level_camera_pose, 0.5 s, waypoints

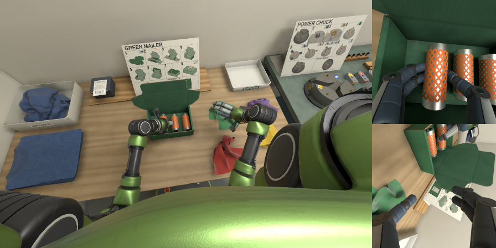R 163 664 385, -73 45 51, -52 -85 1, 70, tips 0 -44 145, 12 43 146, -12 43 147. L -132 780 362, -4 89 45, 99 -2 13, 33, tips 0 29 145, 12 -23 146, -12 -20 146. Base. Camera 1626, 0 91 42, 100 0 0
R541666346427545551448415501070t500500500i500500500m500500500 L467695341496589545599498513033t500500500i500500500m500500500 B500500500

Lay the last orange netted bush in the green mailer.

L467699340497589545599497513019t500476492i500521492m500519493
